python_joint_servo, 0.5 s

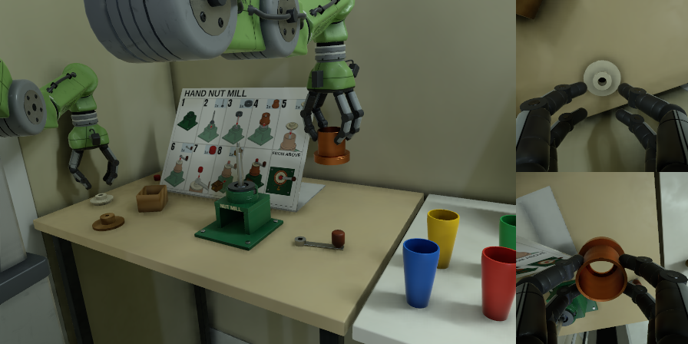R joints 3 -7 82 28 134 128 -118, 545 -223 981, 3 0 -100, -36 -93 0, 40, tips 19 -28 146, 18 27 146, -18 28 146, -18 -29 146. L joints 26 -6 42 64 44 -125 -14, 455 382 857, 0 0 -100, -85 52 0, 36, tips 18 26 147, 18 -26 147, -18 -26 147, -18 26 147. Torso joints 786. Base. Camera -251 -428 1160, 86 41 -30, 42 -91 -6
right.servo_j([0.054, -0.126, 1.439, 0.494, 2.346, 2.226, -2.051])
right.gripper.move(0.040)
right.move_thumb(0.019, -0.028, 0.146)
right.move_index(0.018, 0.027, 0.146)
right.move_middle(-0.018, 0.028, 0.146)
right.move_ring(-0.018, -0.029, 0.146)
left.servo_j([0.461, -0.110, 0.740, 1.124, 0.771, -2.186, -0.241])
left.gripper.move(0.036)
left.move_thumb(0.018, 0.026, 0.147)
left.move_index(0.018, -0.026, 0.147)
left.move_middle(-0.018, -0.026, 0.147)
left.move_ring(-0.018, 0.026, 0.147)
torso.move(0.786)
base.move(0.000, 0.000, 0.000)

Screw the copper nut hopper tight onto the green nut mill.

right.servo_j([-0.161, -0.562, 1.678, 0.943, 2.123, 2.546, -2.503])
right.gripper.move(0.025)
right.move_thumb(0.019, -0.005, 0.138)
right.move_index(0.018, -0.004, 0.134)
right.move_middle(-0.018, -0.005, 0.133)
right.move_ring(-0.018, 0.003, 0.133)
left.servo_j([0.460, -0.129, 0.790, 1.098, 0.775, -2.193, -0.237])
left.move_index(0.018, -0.025, 0.147)
left.move_ring(-0.018, 0.025, 0.147)
torso.move(0.780)
